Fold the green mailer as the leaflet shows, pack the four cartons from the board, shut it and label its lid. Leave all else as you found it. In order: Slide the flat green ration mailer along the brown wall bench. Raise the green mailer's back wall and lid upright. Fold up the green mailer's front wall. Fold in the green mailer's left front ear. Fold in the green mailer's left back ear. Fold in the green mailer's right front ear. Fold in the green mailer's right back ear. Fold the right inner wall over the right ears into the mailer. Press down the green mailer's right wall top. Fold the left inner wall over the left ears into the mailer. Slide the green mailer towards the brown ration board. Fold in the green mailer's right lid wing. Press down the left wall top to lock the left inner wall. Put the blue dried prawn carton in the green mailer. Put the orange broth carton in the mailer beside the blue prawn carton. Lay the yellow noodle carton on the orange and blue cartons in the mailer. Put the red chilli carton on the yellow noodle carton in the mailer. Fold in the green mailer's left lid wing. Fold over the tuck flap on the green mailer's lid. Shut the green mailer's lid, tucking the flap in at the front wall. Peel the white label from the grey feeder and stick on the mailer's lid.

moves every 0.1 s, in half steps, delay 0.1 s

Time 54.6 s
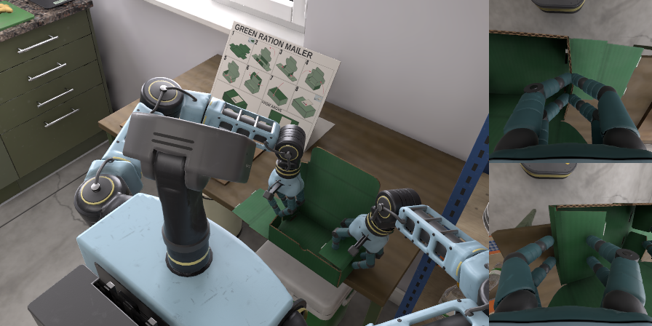C542 R565721414477595520429470564046t519469631i519531631m481533631r481469631e596647332 L529722448500600500422500562000t518505630i519496630m481493631r481503629e455646456

Ri500502500m500498500
hold
hold
R496508503486500486500i500500501m500498500
R495514505473500472500r500501500
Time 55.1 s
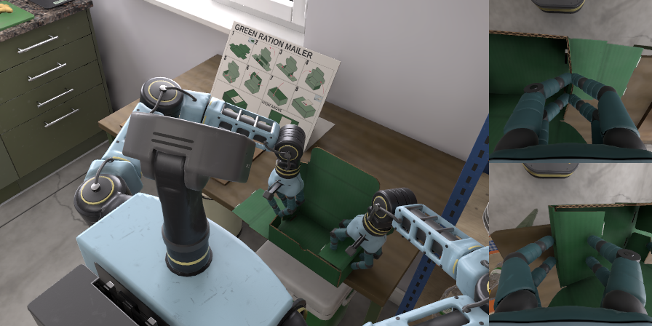C542 R565721414478596519429471564047t519469631i519532631m481533631r481469631e596647333 L528722448501600500422500562000t518505630i519496630m481493631r481503629e455646456

R493520507464500461500t500504500i500494500m500493499r500507499
R493520505461500458500t500508499i500489498m500488498r500512498
R495522505463500459500t500512498i500483496m500483496r500518496
R496522503468500463500t500508498i500489497m500489497r500513497
R496522501473500468500t500506499i500493499m500493499r500510498
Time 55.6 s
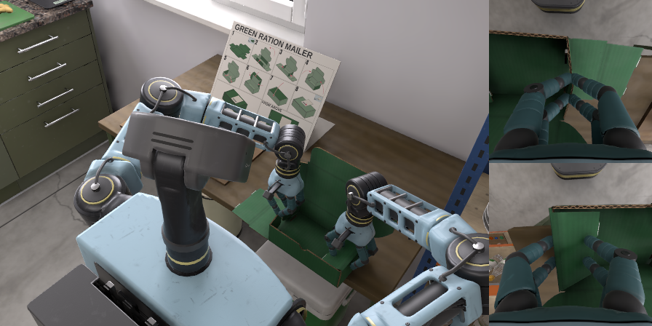C542 R565725414504600496426506567034t519474630i519523630m481524630r481474630e587643351 L529722448500600500422500562000t518505630i519496630m481493631r481503629e455646456

R496524501475500471500t500506498i500496499m500496499r500511497
R498526500480500477500t500512497i500486496m500486496r500521494
R500524498483500484500t500519494i500479492m500478492r500529488
R502520498m500481492r500528488
R502518498498500498500t500520494i500478490m500478490r500530487
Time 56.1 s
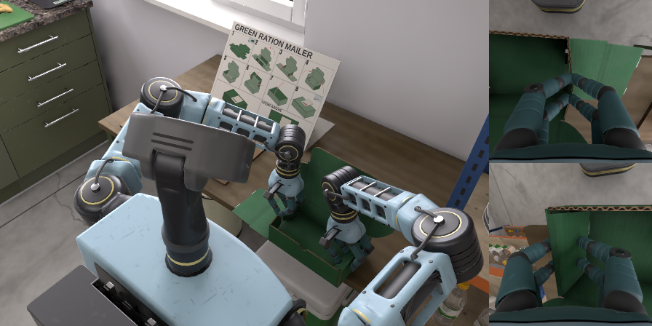C542 R566728413522596481429529564017t519480629i519513627m481513627r481480629e580643360 L529722448500600500422500562000t518505630i519496630m481493631r481503629e455646456

R502518498500500502500i500480490
hold
R503518495501500504500t500518493m500480490
R503520495
R505520495
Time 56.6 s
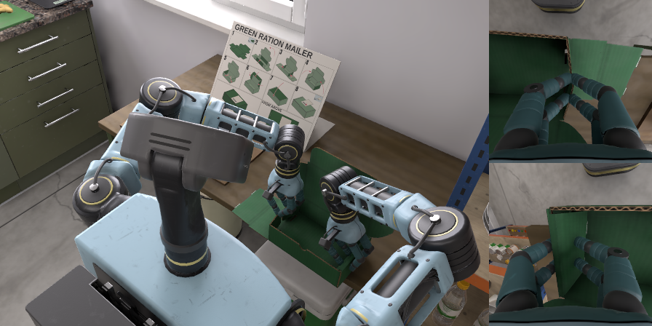C542 R566728413522596481429529564016t519481629i519512627m481513627r481481629e581643359 L528722449501600500422500562000t518505630i519496630m481492632r481504630e455646456

R505520495503500504500
hold
R505520493505500505500
R505522493505500507500
hold
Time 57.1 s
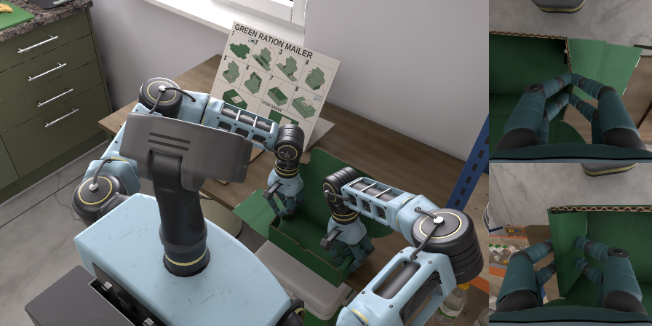C542 R566728413520597483429526565015t519481628i519513627m481513627r481482629e582643358 L528722449501600500422500562000t518505630i519496630m481492632r481503629e455646456

R505526495498500502500
R505530495493500495500
R503534495488500490500
R504538497486500488500
R503538495488500490500
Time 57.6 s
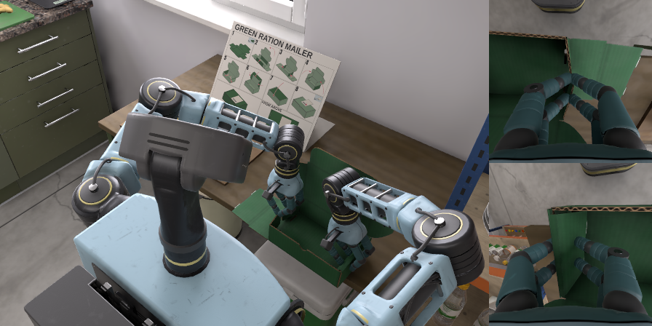C542 R566728413522596481429529564015t519481628i519512627m481512627r481481629e580644360 L528722448501600500422500562000t518505630i519496630m481492632r481504630e455646456

R505538495491500495500
hold
R506502501500500502500 L506502501
hold
R504504501
